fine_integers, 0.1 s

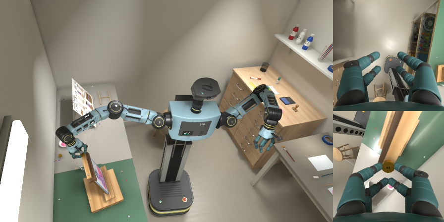R 183 -710 413, -14 20 -97, 65 -72 -24, 20, tips 19 -18 130, 19 17 131, -19 5 127, -19 -7 127. L 340 335 612, 31 0 -95, 26 -96 9, 36, tips 19 26 131, 19 -26 131, -19 -26 131, -19 26 131. Base. Camera 998 -429 1589, -69 18 -70, 13 98 12
18332,-70956,41260,-27097,-10372,952,1956,1875,-1834,13012,1857,1742,13075,-1857,544,12715,-1857,-673,12743,33961,33506,61177,30309,4156,4787,3556,1868,2608,13082,1857,-2568,13052,-1857,-2568,13147,-1857,2558,13128,0,0,0

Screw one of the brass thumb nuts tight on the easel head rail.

17932,-70161,41476,-28566,-3493,1968,509,1879,-697,12619,1857,18,12407,-1857,-37,12362,-1857,-32,12458,33964,33538,61170,30300,4157,4794,3627,1867,2631,13071,1857,-2680,13052,-1857,-2563,13151,-1857,2558,13133,-20,-11,0
